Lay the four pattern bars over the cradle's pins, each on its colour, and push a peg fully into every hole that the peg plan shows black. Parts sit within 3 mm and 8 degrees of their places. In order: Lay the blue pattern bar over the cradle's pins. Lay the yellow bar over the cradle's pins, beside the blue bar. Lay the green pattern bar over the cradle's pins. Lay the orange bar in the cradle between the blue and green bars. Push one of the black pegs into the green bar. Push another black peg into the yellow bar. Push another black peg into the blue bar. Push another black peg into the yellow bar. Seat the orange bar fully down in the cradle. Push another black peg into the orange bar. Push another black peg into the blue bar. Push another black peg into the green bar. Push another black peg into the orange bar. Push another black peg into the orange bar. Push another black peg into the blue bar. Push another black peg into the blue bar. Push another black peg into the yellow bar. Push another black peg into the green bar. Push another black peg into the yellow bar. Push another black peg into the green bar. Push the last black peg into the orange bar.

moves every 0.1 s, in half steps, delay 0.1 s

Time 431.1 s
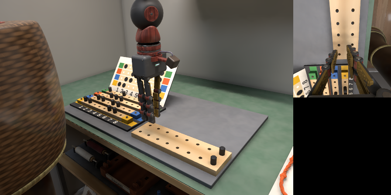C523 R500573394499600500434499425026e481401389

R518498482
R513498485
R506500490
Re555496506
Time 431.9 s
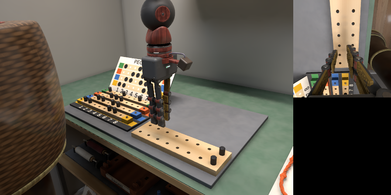C523 R504573391500600499434499425027e483402387

Re553492507
Re553492507
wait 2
R460494527
R424492558
R403492573
R413490568
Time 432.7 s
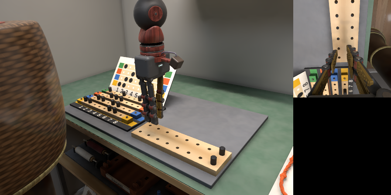C523 R495572398500600499434499425026e477400396

R447494538
R494498501
R542502463
R571502440
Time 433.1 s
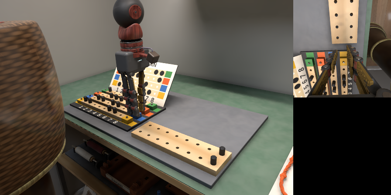C523 R487572404500600499434499425027e475400397

R584502431
R581502435
R563500448
R542498463
